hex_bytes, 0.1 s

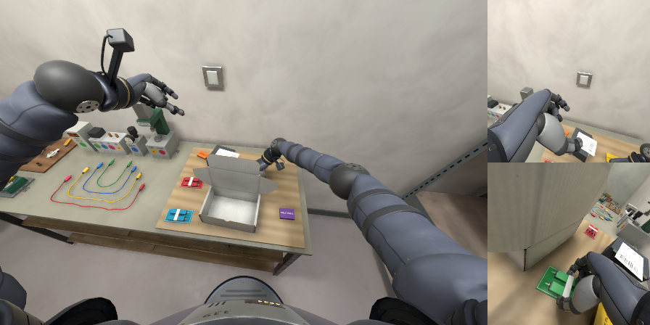R 49 654 435, 2 98 -21, -100 0 -7, 28, tips 15 17 125, 15 75 126, 6 44 74, -10 40 66, -21 39 59. L -187 230 422, 56 74 38, 41 15 -90, 39, tips 15 -9 124, 15 -82 125, 6 -43 74, -10 -40 66, -21 -39 59. Base. Head 0 49. Camera 684, 0 75 66, 100 0 0

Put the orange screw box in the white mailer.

7FE7FB803800800800DE98008008008007D47FA8008008008008008008008008007867A38D87F176389D9C8800800800800800800800800800800800800800800800800800800800800
